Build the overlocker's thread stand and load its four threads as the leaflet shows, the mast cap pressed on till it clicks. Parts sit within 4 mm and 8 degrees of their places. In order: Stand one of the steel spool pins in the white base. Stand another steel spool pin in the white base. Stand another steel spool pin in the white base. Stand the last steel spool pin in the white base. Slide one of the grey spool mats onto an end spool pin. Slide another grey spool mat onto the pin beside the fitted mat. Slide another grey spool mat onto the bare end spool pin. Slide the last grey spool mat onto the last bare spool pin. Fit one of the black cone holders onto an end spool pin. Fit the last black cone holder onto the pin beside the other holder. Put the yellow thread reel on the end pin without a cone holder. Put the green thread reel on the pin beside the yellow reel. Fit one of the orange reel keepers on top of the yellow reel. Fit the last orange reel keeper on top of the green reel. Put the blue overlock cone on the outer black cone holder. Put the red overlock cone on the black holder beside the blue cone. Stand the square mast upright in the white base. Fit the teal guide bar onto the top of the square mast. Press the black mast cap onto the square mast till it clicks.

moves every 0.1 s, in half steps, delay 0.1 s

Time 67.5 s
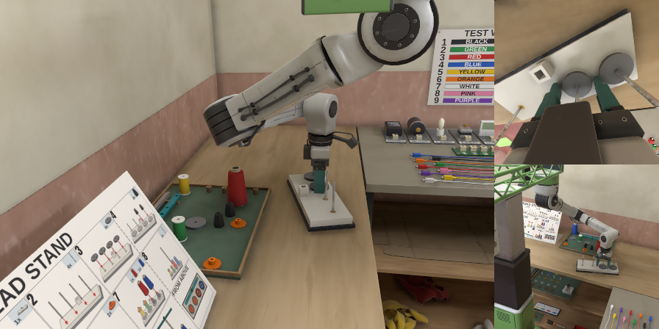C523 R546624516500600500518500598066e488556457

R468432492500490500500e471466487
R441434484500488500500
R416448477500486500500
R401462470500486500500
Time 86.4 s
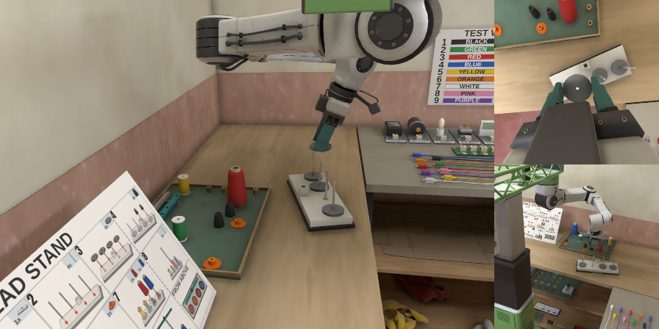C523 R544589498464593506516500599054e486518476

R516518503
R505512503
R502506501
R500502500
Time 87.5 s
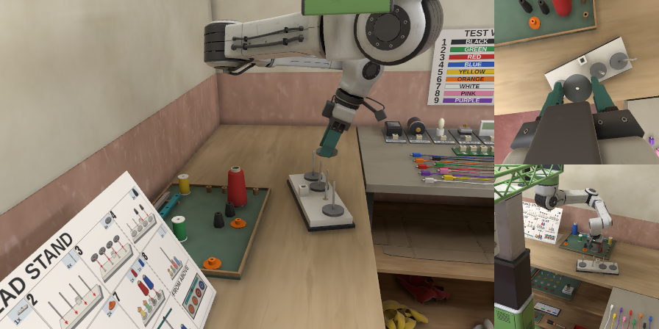C523 R546593498464593507518500598054e488521478

R504544500
R504550500e506530501
R502542501e504522500
R500530500e503514499
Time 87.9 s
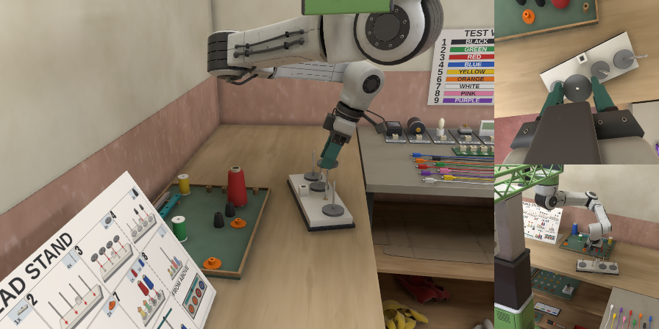C523 R547601499464593507518500598054e489526478

R501528498e501514498
R500536500e501518498
R498554499e503526497
R496568498
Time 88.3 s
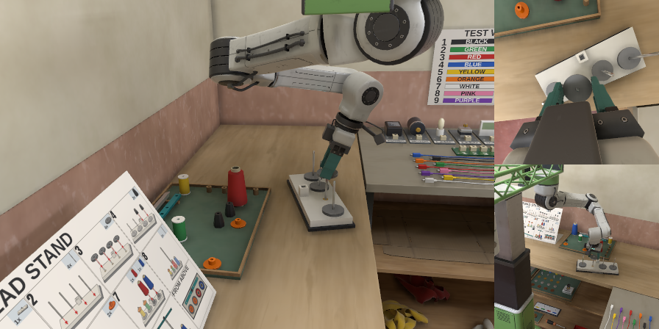C523 R547610499464593507518500598054e490531478

R498572499
R498564499
R498546499e506524496
R499530497e503512499
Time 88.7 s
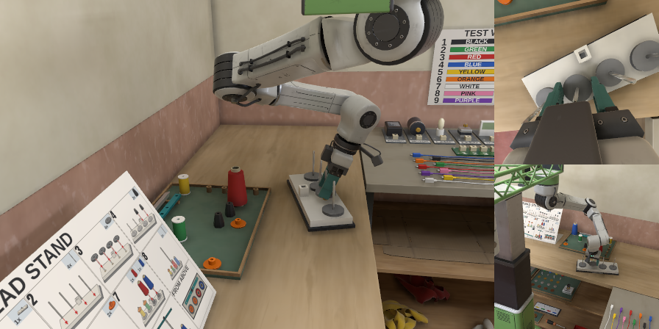C523 R546623498464593506518500598054e492538477

R500514500
hold
hold
R500500500500500500512
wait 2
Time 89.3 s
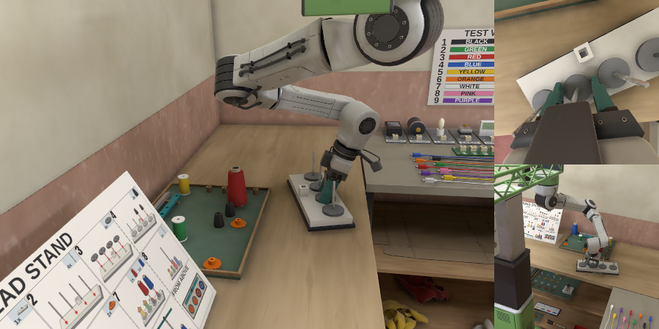C523 R546625498464593506518500598054e492539477

hold
hold
hold
R500494500
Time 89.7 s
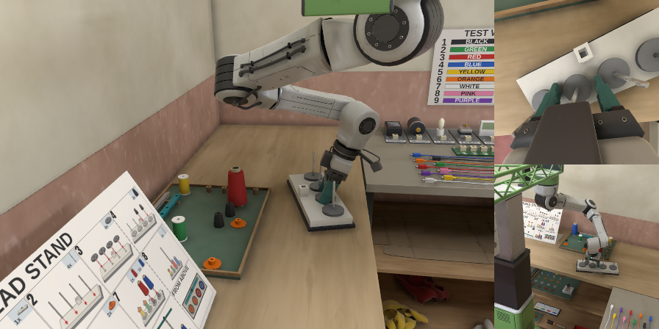C523 R546625498464593506518500598066e492539477

R500486500501498498500
R496478498502490496500
R490474498502480492500
R478470496503472488500
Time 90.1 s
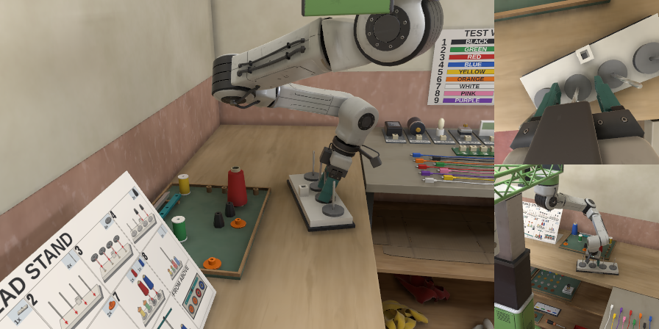C523 R545622498467594505511499599066e490538474

R459464494504468486500e452478443
R438460491504466486500e440468424
R420458492504466486500e435462406
R408458489504468486500e438462395
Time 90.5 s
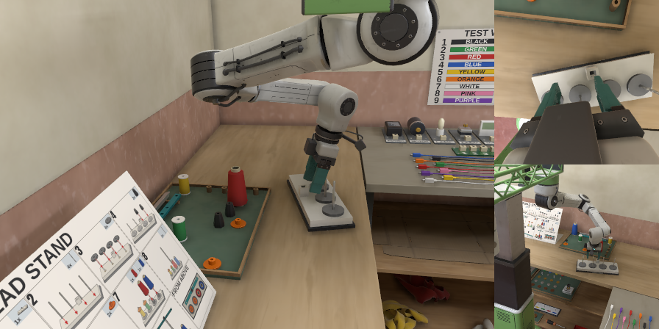C523 R533614497476597501487496599066e478533459

R399458489503470488500e446458392
R398462488502474490500e456460394
R397464490502476490500e467462399
R398466488502474490500e475470401
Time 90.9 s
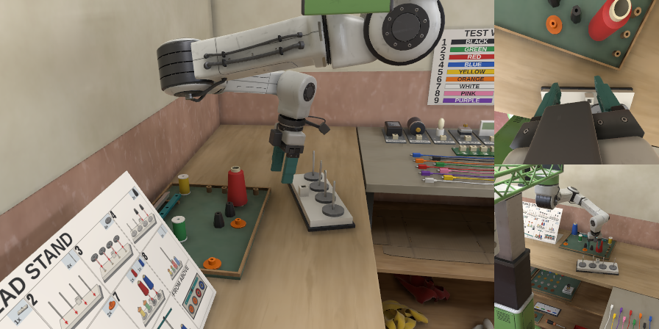C523 R512606494484599499467496594066e468524437

R395466489502472490500e483476407
R401472490503470488500e490484416
R411480492504470486500e495490429
R431488492503470488500e499500449
